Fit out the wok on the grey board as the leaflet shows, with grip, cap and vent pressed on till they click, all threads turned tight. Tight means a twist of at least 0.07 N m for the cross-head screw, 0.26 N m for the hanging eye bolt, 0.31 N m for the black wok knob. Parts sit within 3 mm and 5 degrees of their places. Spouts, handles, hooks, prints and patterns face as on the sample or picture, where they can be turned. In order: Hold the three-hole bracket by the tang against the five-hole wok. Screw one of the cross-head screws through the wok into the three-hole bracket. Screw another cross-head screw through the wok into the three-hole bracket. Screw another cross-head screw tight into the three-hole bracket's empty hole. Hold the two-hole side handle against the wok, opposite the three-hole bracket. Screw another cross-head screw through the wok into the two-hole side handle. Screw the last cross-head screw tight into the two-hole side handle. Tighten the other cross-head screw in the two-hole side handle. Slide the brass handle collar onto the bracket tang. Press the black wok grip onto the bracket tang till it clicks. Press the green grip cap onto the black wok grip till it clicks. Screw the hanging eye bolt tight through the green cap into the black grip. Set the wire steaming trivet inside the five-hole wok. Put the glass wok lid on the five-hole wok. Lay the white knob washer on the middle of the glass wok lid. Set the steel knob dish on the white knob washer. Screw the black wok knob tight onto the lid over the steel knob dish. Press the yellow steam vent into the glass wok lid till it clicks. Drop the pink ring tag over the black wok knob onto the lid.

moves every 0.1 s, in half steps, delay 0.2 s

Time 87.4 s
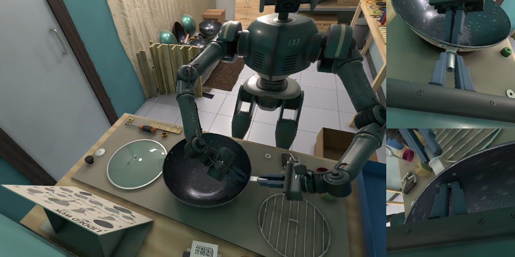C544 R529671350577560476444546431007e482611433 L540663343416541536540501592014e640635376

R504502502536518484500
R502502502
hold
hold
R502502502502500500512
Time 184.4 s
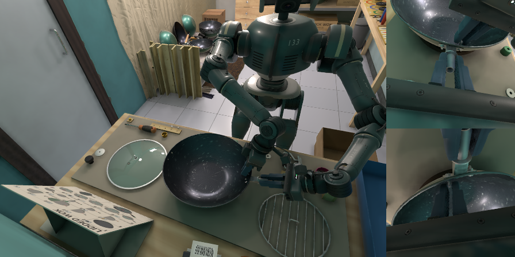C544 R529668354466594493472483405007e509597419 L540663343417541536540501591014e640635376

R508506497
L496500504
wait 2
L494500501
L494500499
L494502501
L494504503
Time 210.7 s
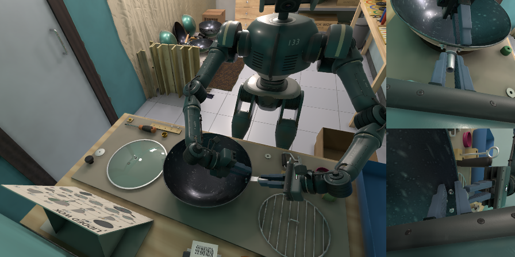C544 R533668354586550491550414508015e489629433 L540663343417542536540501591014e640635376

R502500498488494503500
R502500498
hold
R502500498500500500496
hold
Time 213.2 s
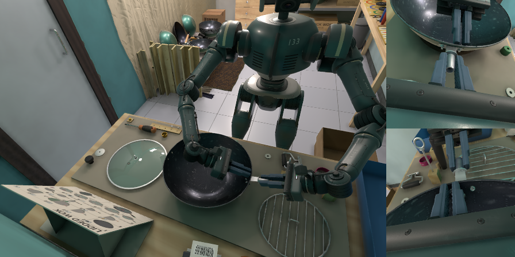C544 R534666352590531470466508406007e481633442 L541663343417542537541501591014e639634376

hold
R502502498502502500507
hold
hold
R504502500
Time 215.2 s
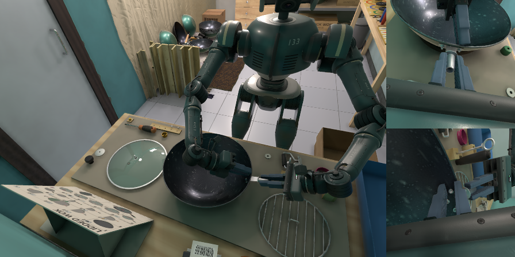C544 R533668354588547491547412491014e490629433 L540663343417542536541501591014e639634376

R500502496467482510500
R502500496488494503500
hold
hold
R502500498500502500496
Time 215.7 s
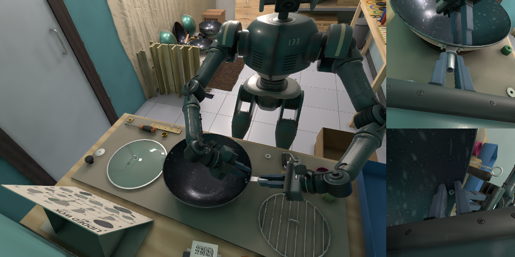C544 R533669354583555490554425538014e488629434 L540663343417542536541502591014e639634376

hold
R504500498500500498497
R504500498500500498500
R504500498500500498497
hold
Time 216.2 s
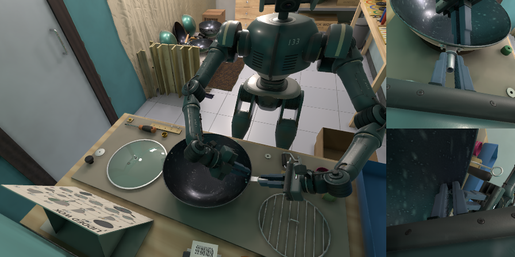C544 R533669354583555490554425539008e488629434 L540663343417542536541502591014e639634376

hold
hold
R504500498506504499500
R504498498525514493500
R504498498546526485500
R506496499565536477500
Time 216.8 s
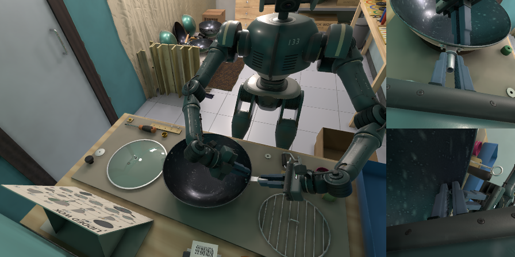C544 R533669354583554490554424536007e488629434 L540663343417542536541502591014e639634376

R506496497577544475500
R506496497586548474500
R504496496588548474500
R505496495586548474500
R505496495586548474500
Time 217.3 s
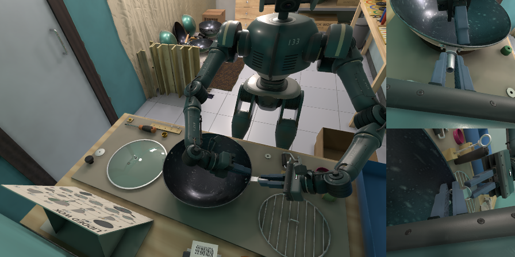C544 R533668354590542490536414464007e490630433 L540663343417542536541502591014e639634376

R503498494588546474500
R503498494588546474500
R501500492590548474500
R501500492588548474500
R501502494579542475500e474494519
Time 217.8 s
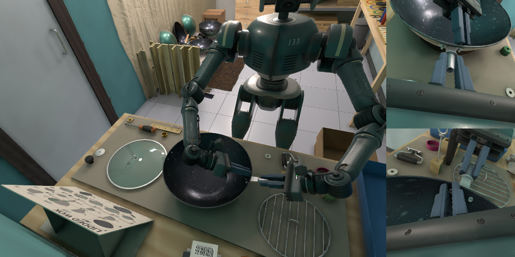C544 R534666353592532479492462408007e486633437 L540663343417541537541500591014e639634376

R501502494567534480500
R500502496542522487500
hold
hold
hold
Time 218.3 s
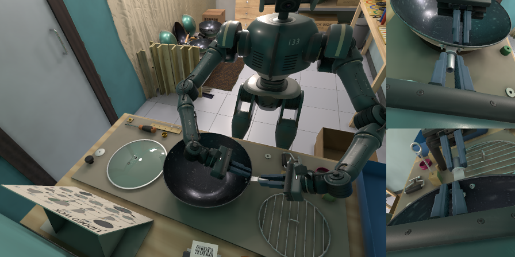C544 R534666352590531469463514408007e480633442 L541663343417542537541501591014e639635376

R500502498504500500507
hold
hold
hold
R504502500490494503500
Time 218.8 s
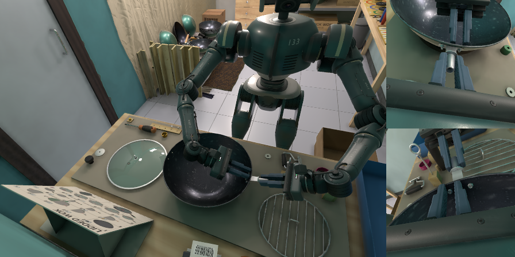C544 R533666352590531469463515408014e480632442 L541663343417542537541502591014e640634376

R506500503467482510500
R505502505444468518500
R503504506429460522500
R503508506421456525500
R501510506416454526500
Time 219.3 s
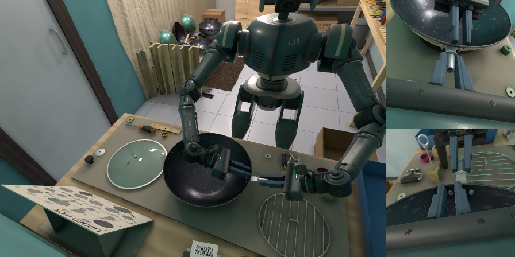C544 R534666352592531475478485403014e482633440 L541663343417542537541502591014e639635376

R502508504414454528500
R502508502414454528500
R500506502416454526500
R502504502416452526500
R500504502416452526500
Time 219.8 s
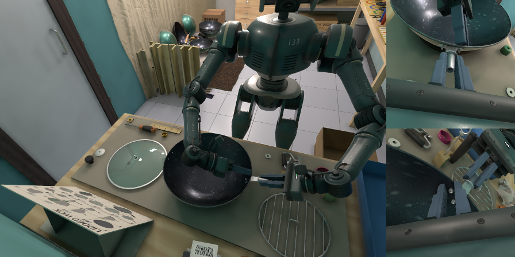C544 R533667354591539487525423442014e488631434 L540663343417542537541502591014e639634376

R500504502416454526500
R500506500423458523500
R500504498433464520500
R500502496452474514500
hold
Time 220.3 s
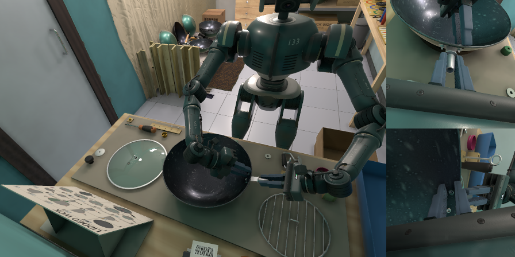C544 R533668354585552491553418521014e489629433 L540663343417542536541501591014e639634376

hold
R502502498500500500500
hold
hold
R502504498500502498496
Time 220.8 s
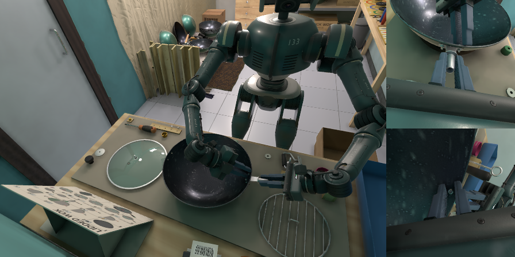C544 R533668354583555490554425539014e488629434 L540663343417542536541502591014e639634376

hold
R502504498502500500497
R502502500506502499500
R504502500523512493497
R504500500546526485500
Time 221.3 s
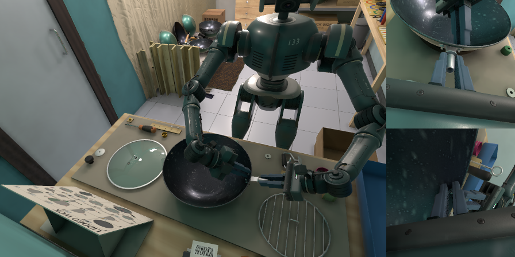C544 R533669354583555490554425539008e488629434 L540663343417542536541502591014e639634376

R506500501567538480500
R506498499579544475500
R504498498586546474500
R504498496588546474500
R504498496588548474500
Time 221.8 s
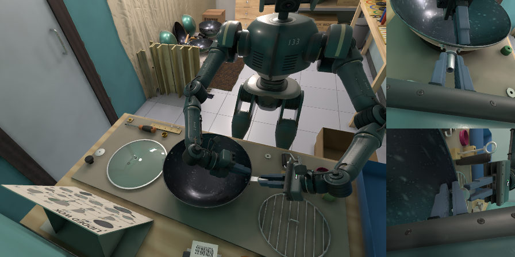C544 R533668354589545491543412482007e490630433 L540663343417542536541502591014e639635376

R504498496588548474500
R503498494588546474500
R503500494588546474500
R503500494590548474500
R501502494590548474500
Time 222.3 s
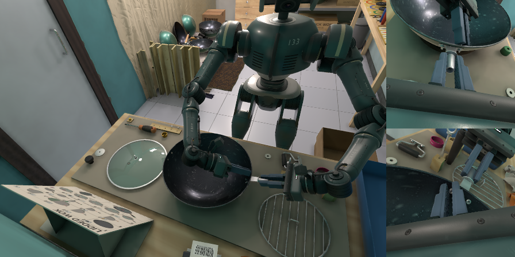C544 R534667353593533482502448415007e487633436 L540663343417542537541501591014e639635376

R501502494579542475500
R500504496565534479500
R500504496542520487500
hold
hold
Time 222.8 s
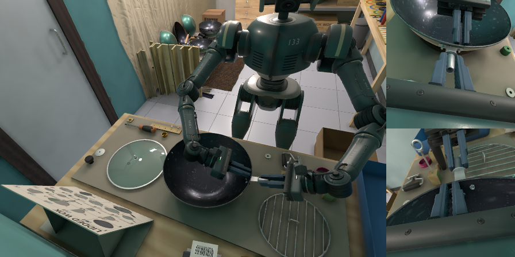C544 R534666352590531469464511407007e481634442 L541663343417542537541501591014e639635376

hold
R502502498504502500507
hold
hold
hold
R504502502490492503500
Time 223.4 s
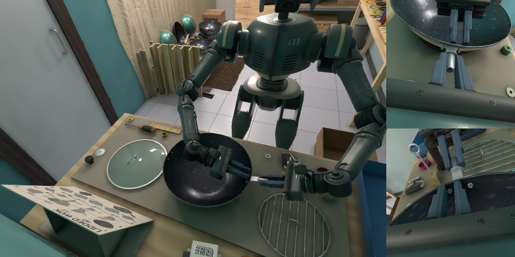C544 R533667352590531468462515409014e480633442 L540663343417542537541501591014e640634376

R506502503467480510500
R505504505446468518500
R503506506429460522500
R503508506421456525500
R502510504416454526500
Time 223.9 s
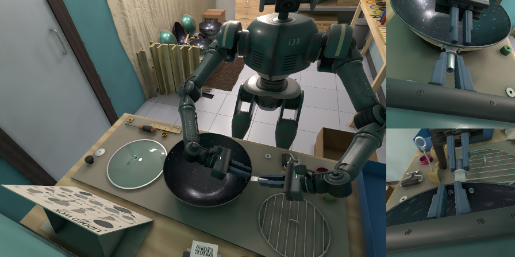C544 R534666352591531473474492404014e483634440 L540663343417542537541501591014e639634376

R502508504416454528500
R502508502416454528500
R502504502414454526500
R502504502414452526500
R502506502416452526500
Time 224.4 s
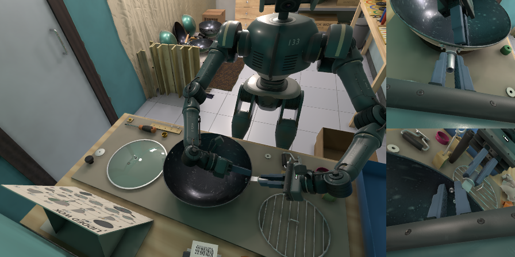C544 R533667354591538487521427435014e489632434 L540663343417542537541502591014e639634376

R500506502416454526500
R500506500423456523500
R498506498433462520500
R500504496454474515500
R502502496477490505500
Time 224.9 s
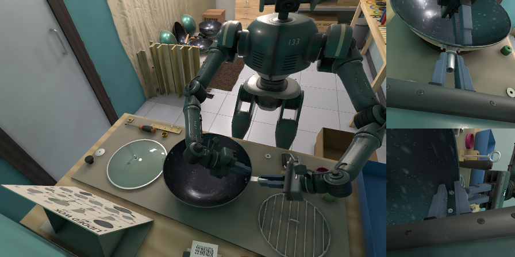C544 R533668354586551491552416515014e489630434 L540663343417542536541502591014e639634376

R502502496494498501500
hold
hold
R502500496500502498496
hold
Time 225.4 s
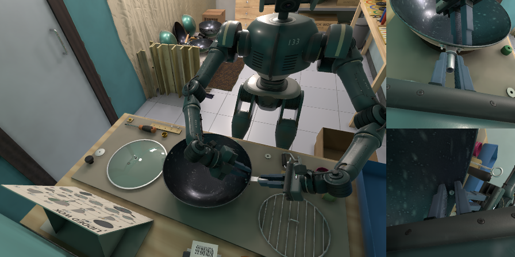C544 R533669354583555490554425539014e488630434 L540663343417542536541502591014e639634376

R504500496500500500497
R504500496504502498497
R504498496523514493500
R504498496546526485500
R506496497565538479500
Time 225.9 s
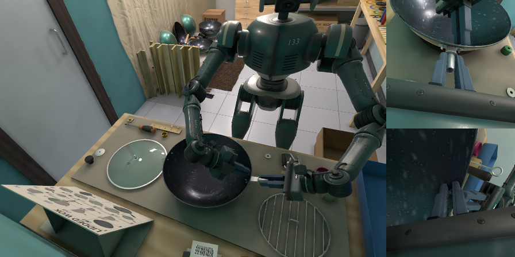C544 R533669354583554491554424536008e488630434 L540663343417542536541502591014e639634376

R506496497579546475497
R504496496586548474506
R505496495586548474500
R505498495586548474500
R503498492586548474500
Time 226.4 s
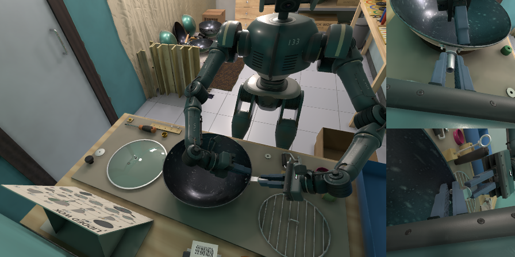C544 R533667354590543490537414464008e490630433 L540663343417542536541502591014e639634376

R503498492586548474500e480506518
R503500492588548474500
R501500492592550473500
R501502492590548472500
R501502492579542475500
